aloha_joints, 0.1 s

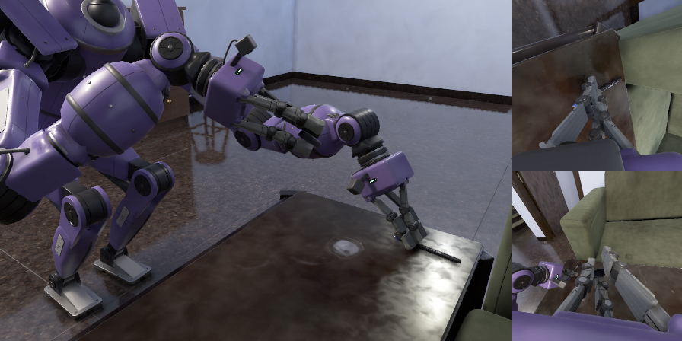R joints 90 54 -21 117 -151 73 61, 827 -73 271, 87 28 -40, 13 -93 -34, 8. L joints 94 29 -4 63 19 -70 98, 961 146 23, 61 -9 -79, 78 -10 62, 0. Torso joints 22. Camera 1131 -625 463, -55 74 -38, 81 59 0
[1.649, 0.498, -0.072, 1.103, 0.330, -1.229, 1.704, 0.00, 1.579, 0.949, -0.366, 2.036, -2.638, 1.271, 1.073, 0.06, 0.022]

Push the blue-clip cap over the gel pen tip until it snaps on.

[1.578, 0.503, -0.063, 1.227, 0.326, -1.290, 1.727, 0.00, 1.580, 0.949, -0.367, 2.035, -2.639, 1.271, 1.073, 0.00, 0.021]
